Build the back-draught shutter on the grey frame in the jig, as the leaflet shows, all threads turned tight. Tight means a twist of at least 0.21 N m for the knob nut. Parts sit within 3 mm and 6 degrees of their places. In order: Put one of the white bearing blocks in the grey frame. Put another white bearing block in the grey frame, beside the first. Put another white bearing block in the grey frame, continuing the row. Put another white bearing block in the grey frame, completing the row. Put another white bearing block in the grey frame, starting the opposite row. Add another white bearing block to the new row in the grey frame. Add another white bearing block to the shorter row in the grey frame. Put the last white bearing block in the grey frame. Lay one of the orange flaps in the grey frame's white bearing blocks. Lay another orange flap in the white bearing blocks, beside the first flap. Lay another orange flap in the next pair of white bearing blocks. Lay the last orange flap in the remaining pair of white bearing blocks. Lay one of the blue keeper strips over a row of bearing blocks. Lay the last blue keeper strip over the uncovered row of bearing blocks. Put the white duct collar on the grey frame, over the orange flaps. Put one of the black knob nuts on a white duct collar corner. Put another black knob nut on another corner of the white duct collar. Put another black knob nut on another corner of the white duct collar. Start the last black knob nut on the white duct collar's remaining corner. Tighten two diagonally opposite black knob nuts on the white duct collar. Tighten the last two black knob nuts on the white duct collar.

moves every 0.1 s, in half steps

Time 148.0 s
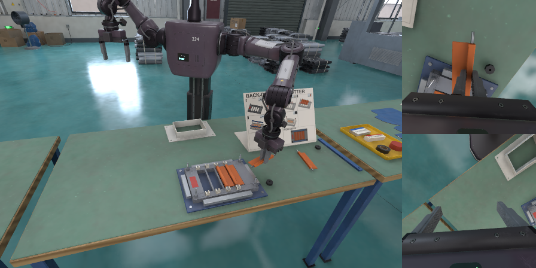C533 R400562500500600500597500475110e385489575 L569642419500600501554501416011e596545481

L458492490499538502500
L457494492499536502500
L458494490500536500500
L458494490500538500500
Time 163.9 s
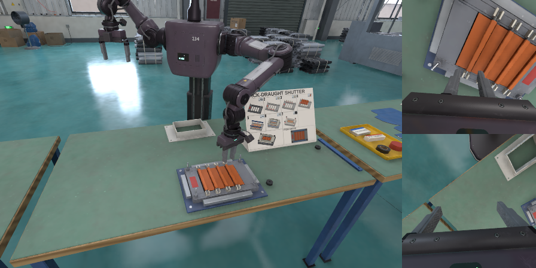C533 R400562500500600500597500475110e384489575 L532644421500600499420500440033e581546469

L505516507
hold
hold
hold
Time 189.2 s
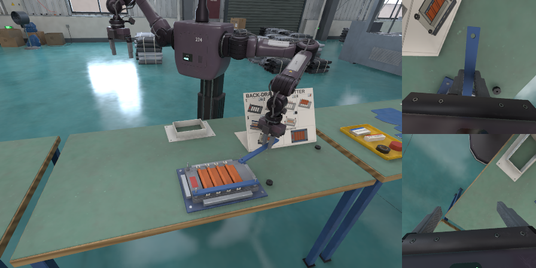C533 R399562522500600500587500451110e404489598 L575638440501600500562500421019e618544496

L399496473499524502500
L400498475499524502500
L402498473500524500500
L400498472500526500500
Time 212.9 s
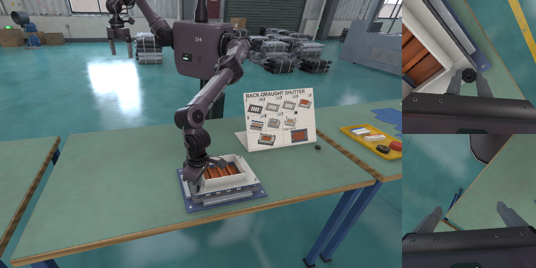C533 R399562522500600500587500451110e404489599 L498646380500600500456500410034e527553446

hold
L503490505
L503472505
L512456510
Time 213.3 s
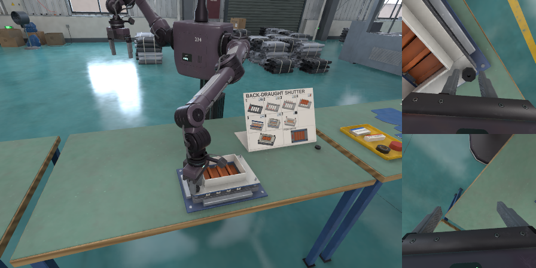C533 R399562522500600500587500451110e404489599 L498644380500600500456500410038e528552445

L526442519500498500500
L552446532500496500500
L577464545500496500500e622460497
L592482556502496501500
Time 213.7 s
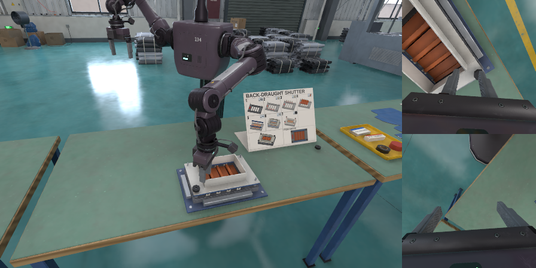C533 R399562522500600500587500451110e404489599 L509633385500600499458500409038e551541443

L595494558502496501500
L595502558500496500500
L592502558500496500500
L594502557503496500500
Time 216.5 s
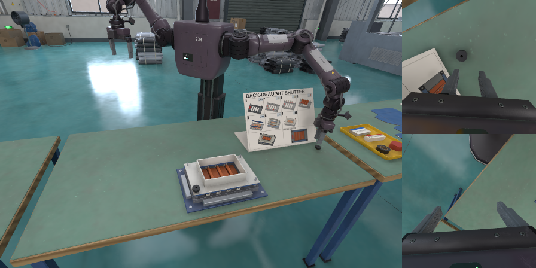C533 R399562522500600500587500451110e404489598 L655648469500600500481500402038e621538522

L539536523
L515524510
L502510504
hold
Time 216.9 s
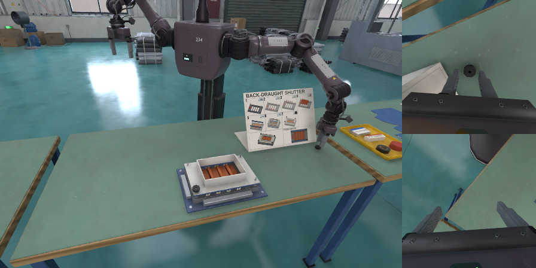C533 R399562522500600500587500451110e404489598 L660654472500600500482500402038e621541519

hold
L500496503500498500500
L500498503
hold
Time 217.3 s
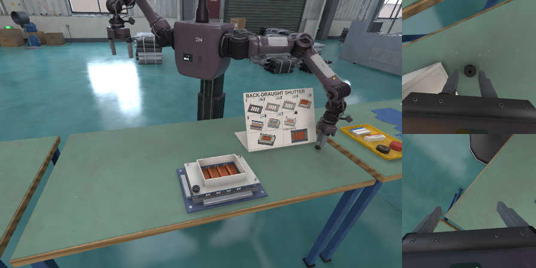C533 R399562522500600500587500451110e404489598 L660654472500600501483501401038e621541519

L497506500
L493518499498498499500
L494526500
L497530503
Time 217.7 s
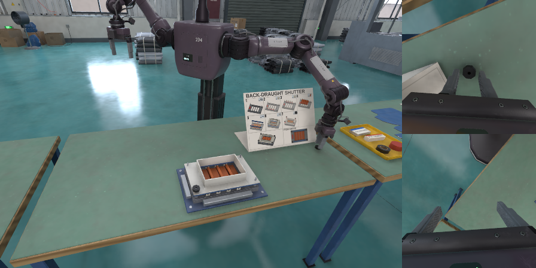C533 R399562522500600500587500451110e404489598 L659658471500600500484500401038e621543518

L499524502
hold
hold
hold
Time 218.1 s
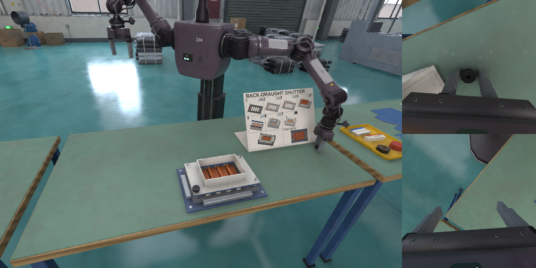C533 R399562522500600500587500451110e404489598 L659661471500600500484500401038e621545517

hold
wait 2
L499498502
L497498500
hold
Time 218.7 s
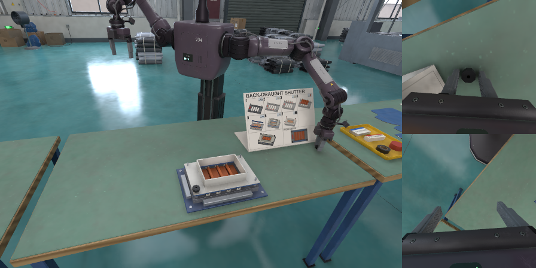C533 R399562522500600500587500451110e404489598 L659661471500600500484500401038e621545517

hold
hold
L500498503499500502462
hold
hold
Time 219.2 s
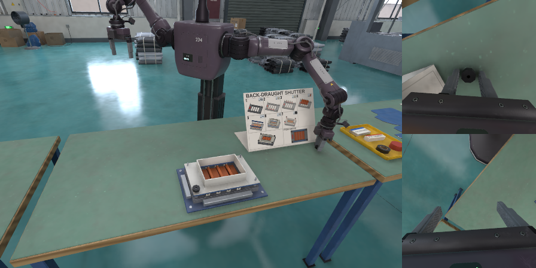C533 R399562522500600500587500451110e404489598 L659661471500600500484500401038e621545517

hold
hold
hold
hold
hold
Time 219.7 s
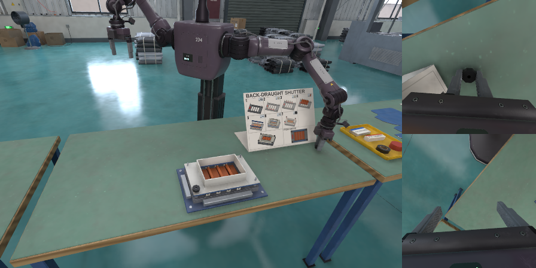C533 R399562522500600500587500451110e404489598 L659661471500600500484500401026e621545517

L497490500
L496476499
L479458490
L455444472e498480517
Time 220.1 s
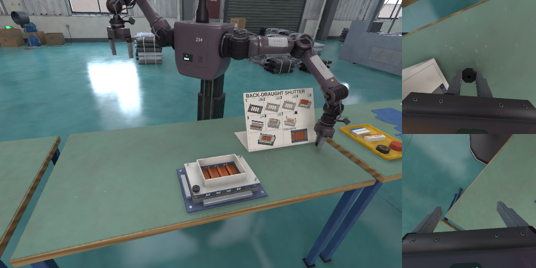C533 R399562522500600500587500451110e404489598 L656654469500600499484499401026e621542519

L439440458e498484511
L427446447e499484502
L421454445e499490492
L421458442e500496482
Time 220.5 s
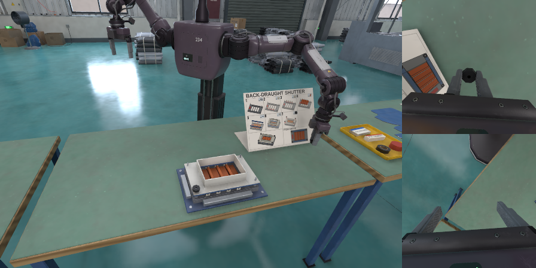C533 R399562522500600500587500451110e404489598 L640643457500600499484499401026e621538521

L419464441e501504474
L418468442e500508466
L416472441e498498453
L413476441e494494442
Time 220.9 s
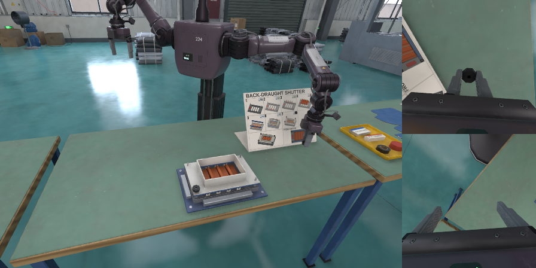C533 R399562522500600500587500451110e404489598 L621636443500600500484500401026e621539513

L413480441e491492437
L415484440500500500500e488498431
L415486440e485510429
L415486440500502500500e482520429
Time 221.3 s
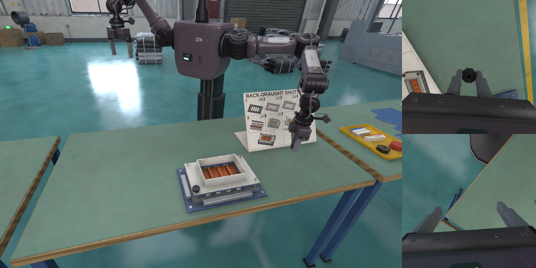C533 R399562522500600500587500451110e404489598 L602633429500600500484500401026e618538499

L415486440
L415488440
L413488438
L413486438
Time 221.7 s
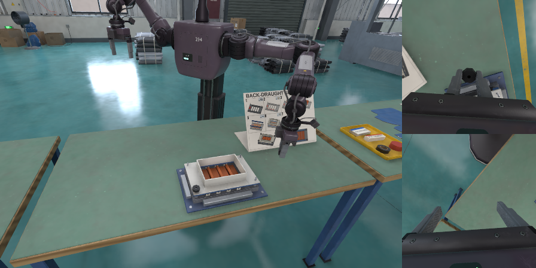C533 R399562522500600500587500451110e404489598 L583631415500600500483500401026e612543483

L415486440
L415488440
Re500498497 L415494442e436508424
L419504444e432498428
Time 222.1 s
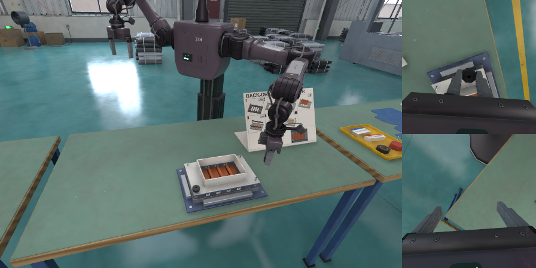C533 R399562522500600500587500451110e404489599 L564630401500600500483500401026e600547466

L435510452e441496443
L463522476498500499500e461496466
L484518491
L497508500
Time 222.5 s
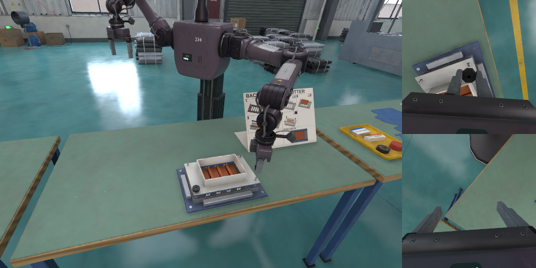C533 R399562522500600500587500451110e404489599 L557634396501600500483500401026e591546458

hold
L500498503
hold
hold
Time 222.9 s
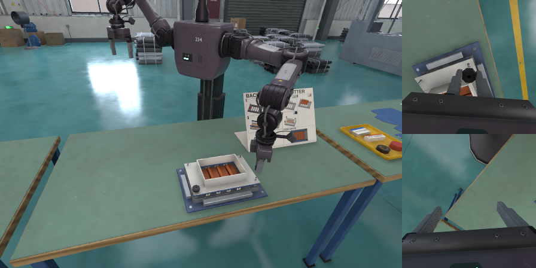C533 R399562522500600500587500451110e404489599 L557634396501600500483500401026e591547458

hold
hold
L497496503
hold
hold
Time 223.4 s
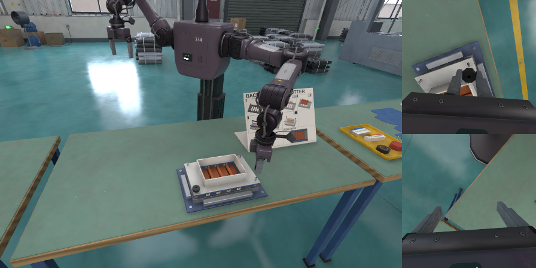C533 R399562522500600500587500451110e404489599 L557634396501600500483500401026e591546458

L500498503
L500500503
L500512503
L500526503
L502536504
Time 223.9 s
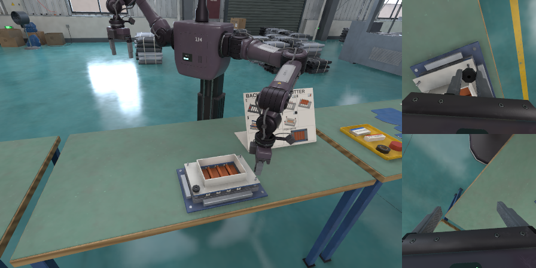C533 R399562522500600500587500451110e404489599 L557637396501600500483500401026e591547458

L502536504
L500528503
L500518503
L500516503
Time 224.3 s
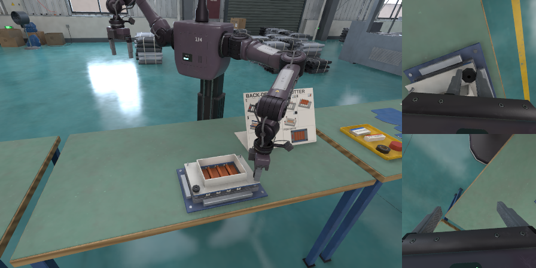C533 R399562522500600500587500451110e404489599 L557644396500600500483500401026e590549457

L500516503500500500500
hold
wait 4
L503500503
hold
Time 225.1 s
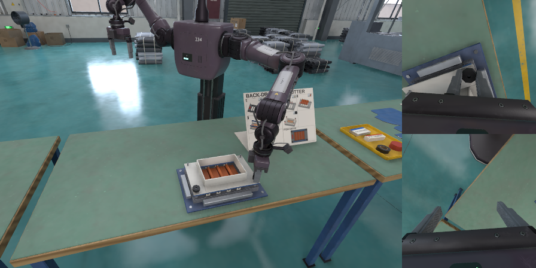C533 R399562522500600500587500451110e404489599 L557646396500600500483500401026e589550457

hold
hold
L503500503500500500512
hold
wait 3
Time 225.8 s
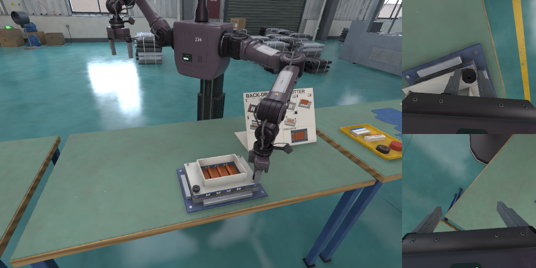C533 R399562522500600500587500451110e404489599 L557646396500600500483500401038e589550457

hold
L499490502
L497474503
L509466502
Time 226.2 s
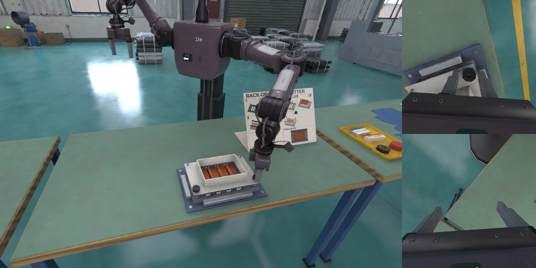C533 R399562522500600500587500451110e404489599 L558643396500600500483500401038e590550458

L528468498500502500500
L553476493500504500500
L580492490500506500500
L589506489500504500500
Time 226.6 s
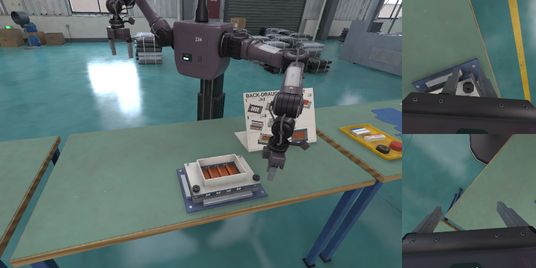C533 R399562522500600500587500451110e404489599 L572640394500600500480500402038e593548460

L577512490500504500500
L553518493
L525526498500502500500
L507522501
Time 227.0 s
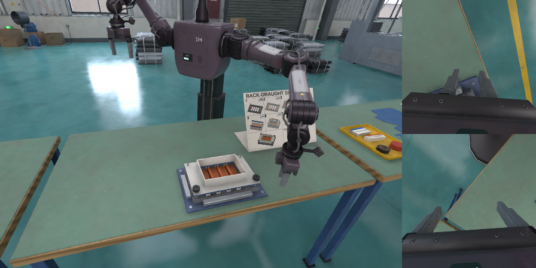C533 R399562522500600500587500451110e404489599 L581645392500600501478501403038e594550460

L500510503498502499500
hold
hold
hold
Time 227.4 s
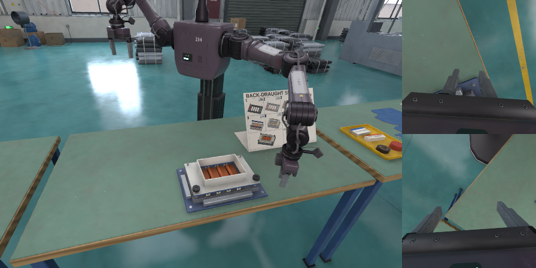C533 R399562522500600500587500451110e404489599 L581646392500600500477500403038e594550460

hold
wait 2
L497496503
hold
hold
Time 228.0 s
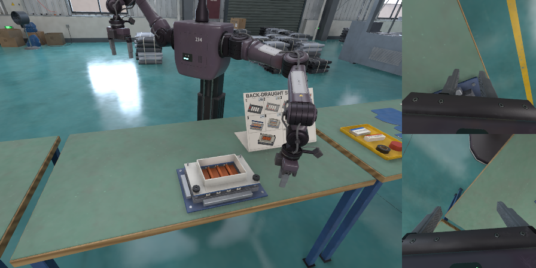C533 R399562522500600500587500451110e404489599 L581646392500600500477500403038e594550460

hold
B500499503
B499497513
B497493528
B496490542
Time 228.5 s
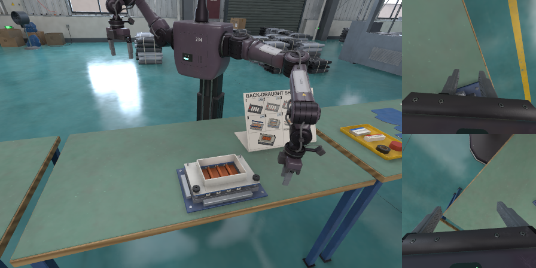C533 R400562518500600500589500455110e401489596 L587646396500600500481500402038e597550465

B495487553
B494485562
L499498502 B494483568
B494482571
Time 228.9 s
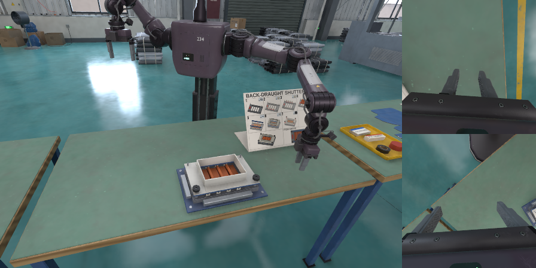C533 R404562507500600500595500469110e392489581 L608646416500600500497500400038e608550489

B494483571
B494484568
B494485562
B495487553
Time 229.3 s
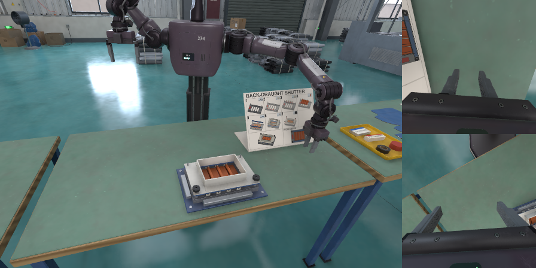C533 R414562491500600500600500493110e385489563 L633646451500600500520500402038e615550518

B496490542
B497493529
B499496515
hold
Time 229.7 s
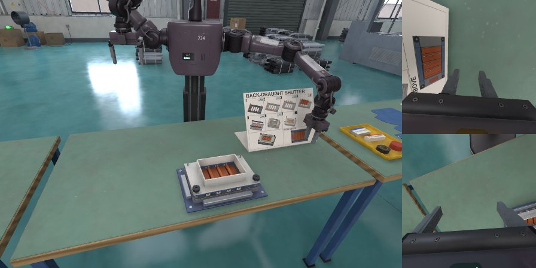C533 R418562486500600500600500502110e383489554 L641646466500600500530500405038e617550531

hold
hold
hold
hold
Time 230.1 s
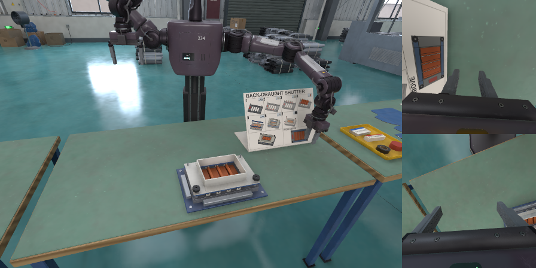C533 R418562485500600500600500502110e383489554 L641646466500600500530500404038e617550531

hold
hold
hold
L508488509
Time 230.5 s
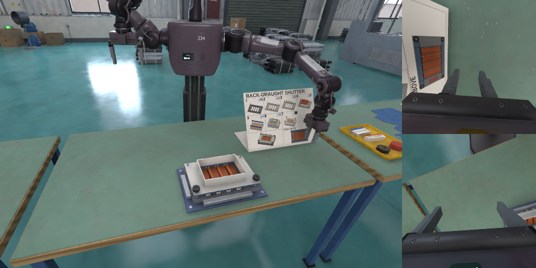C533 R418562485500600500600500502110e383489554 L641646466500600500530500404038e617550531

L519476521
L540468540500502500500
L561466558500504500500
L573468566500506500500
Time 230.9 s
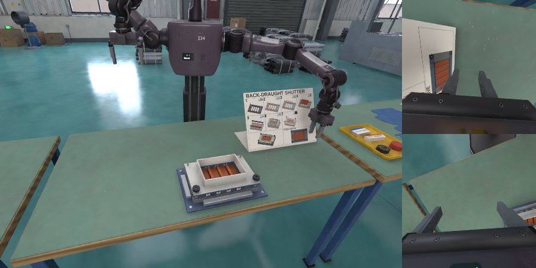C533 R418562485500600500600500502110e383489554 L650640474500600500528500404038e619548537

L574470567500506500500
L575474570500508500500
L572476573500510500500
L567478579500510500500
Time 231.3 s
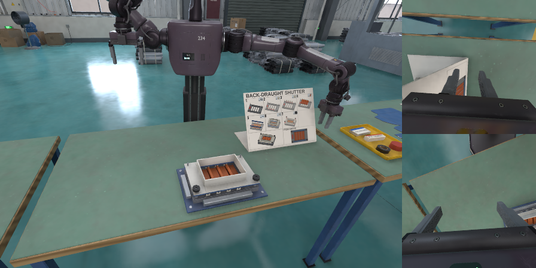C533 R418562485500600500600500502110e383489554 L667634489500600500522500402038e620547543

L557482587500510500500
L545488594500510497500
L530492600500510497500
L508500604500510500500
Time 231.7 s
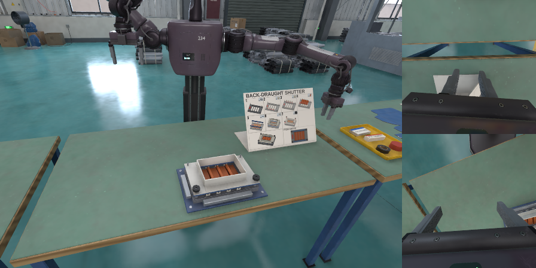C533 R418562485500600500600500502110e383489554 L677632509500600500514500401038e621546554

L488510603500510500500
L469518600500510500500
L454520593500508500500
L441522587500508500500
